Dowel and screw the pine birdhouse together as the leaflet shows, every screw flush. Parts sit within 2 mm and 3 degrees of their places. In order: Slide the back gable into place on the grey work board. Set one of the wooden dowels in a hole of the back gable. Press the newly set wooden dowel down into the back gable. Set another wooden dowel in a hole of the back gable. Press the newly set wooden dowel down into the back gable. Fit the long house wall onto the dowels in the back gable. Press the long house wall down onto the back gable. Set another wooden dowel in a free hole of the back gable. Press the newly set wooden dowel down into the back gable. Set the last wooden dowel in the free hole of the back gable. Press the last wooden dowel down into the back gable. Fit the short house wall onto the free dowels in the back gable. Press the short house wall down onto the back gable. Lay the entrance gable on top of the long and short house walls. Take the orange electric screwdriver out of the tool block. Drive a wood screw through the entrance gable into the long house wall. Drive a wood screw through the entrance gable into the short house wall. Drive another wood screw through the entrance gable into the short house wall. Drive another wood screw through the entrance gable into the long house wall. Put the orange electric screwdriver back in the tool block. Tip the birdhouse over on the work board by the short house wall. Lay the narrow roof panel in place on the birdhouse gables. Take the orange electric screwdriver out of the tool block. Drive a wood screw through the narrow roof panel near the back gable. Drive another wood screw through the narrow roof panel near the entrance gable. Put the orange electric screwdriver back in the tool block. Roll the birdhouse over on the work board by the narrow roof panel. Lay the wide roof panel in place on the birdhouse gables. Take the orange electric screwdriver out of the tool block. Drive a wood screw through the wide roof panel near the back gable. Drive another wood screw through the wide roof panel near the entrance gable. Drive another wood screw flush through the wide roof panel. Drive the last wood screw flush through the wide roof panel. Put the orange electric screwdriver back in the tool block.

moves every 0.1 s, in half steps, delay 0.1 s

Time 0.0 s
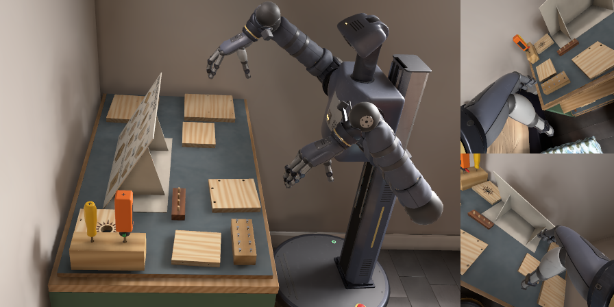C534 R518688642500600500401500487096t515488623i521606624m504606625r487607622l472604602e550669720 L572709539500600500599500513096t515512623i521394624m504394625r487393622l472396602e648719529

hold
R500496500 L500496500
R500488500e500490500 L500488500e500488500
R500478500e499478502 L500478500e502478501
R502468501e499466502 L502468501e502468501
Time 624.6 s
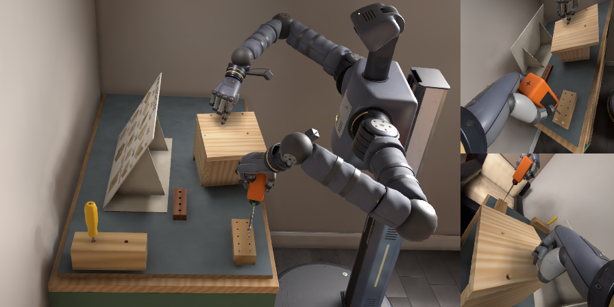C534 R516722629481594472475468409000t521544580i517551625m507543574r490540566l478539559e565679736 L536710528500599511576507436032t533479624i521427626m505435623r490457556l478458551e622693483

Lt493484496i500511497
Lt494484497m500505498
hold
Lt495484497i500509498
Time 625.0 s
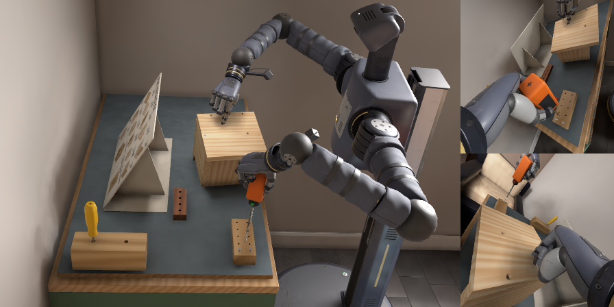C534 R516722629481594472475468409000t521544580i517551625m507543574r490540566l478539559e565679736 L536710528500599511576507436034t529480624i521428626m506434624r490457556l478458551e622693483

Lt498480496i500511498m500507498
Lt502469490i500516496m500512495
Lt503466488i499518495m500513494
Lt502465488i499520495m500515494
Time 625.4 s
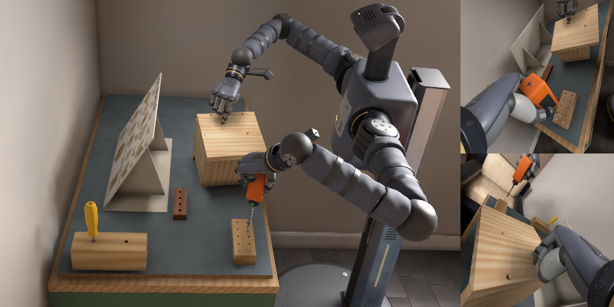C534 R516722629481594472475468409000t521544580i517551625m507543574r490540566l478539559e565679736 L536710528500599511576507436032t534479623i522427626m505435623r490457556l478458551e622693483

Lt499467489i499521495
Ri499502500 Lt496468490m500512495
hold
hold
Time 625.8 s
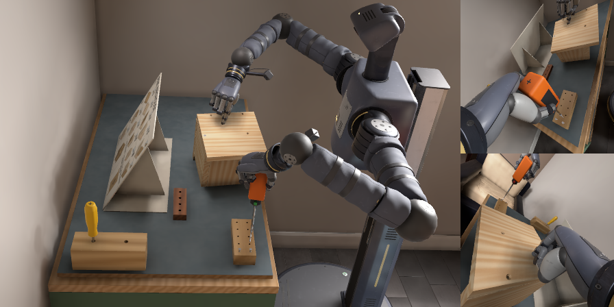C534 R516722629481594472475468409000t521544580i517551625m507543574r490540566l478539559e565679736 L536710528500599511576507436029t538478623i521429626m506438623r490457556l478458551e622693483

L495490521502500501500
L496478544504500501500
L496468566506500499500
L496460581508500499500
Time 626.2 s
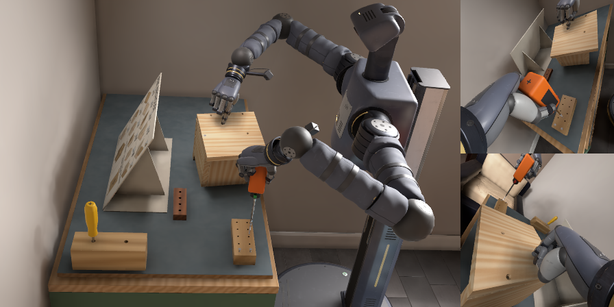C534 R516722629481594472475468409000t521544580i517551625m507543574r490540566l478539559e565679736 L536706537500599514576509436029t538478623i521429626m506438623r490457556l478458551e618692483

L494456590510500500500
L495454595512500501500
L494452597512500501500
L494452597510500500500
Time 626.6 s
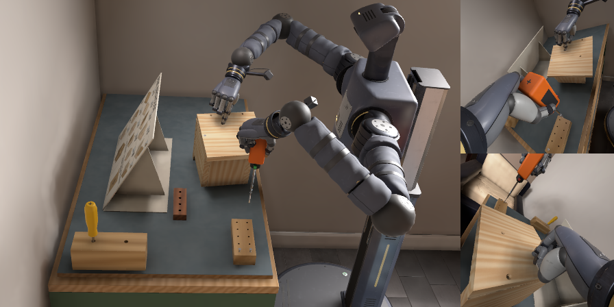C534 R516722629481594472475468409000t521544580i517551625m507543574r490540566l478539559e565679736 L536697555499598521576514437029t538478623i521429626m506438623r490457556l478458551e609691484

L495452595510500500500e428474517
L497452596512500501500
L497452596512500501500
L494454597510500500500
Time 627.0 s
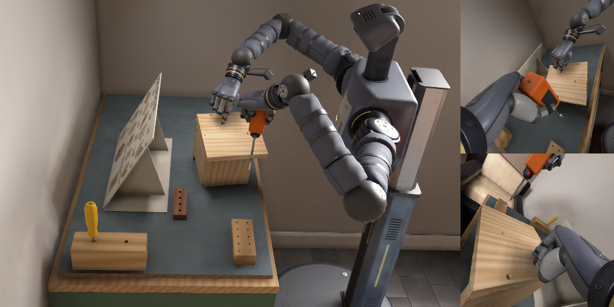C534 R516722629481594472475468409000t521544580i517551625m507543574r490540566l478539559e565679736 L536686576499596528576519438029t538478623i521429626m506438623r490457556l478458551e593685487

L492454596510498500500
L495454595513500499500e434458544
L496462588512500501500e445462542
L496476574509500501500e455470539
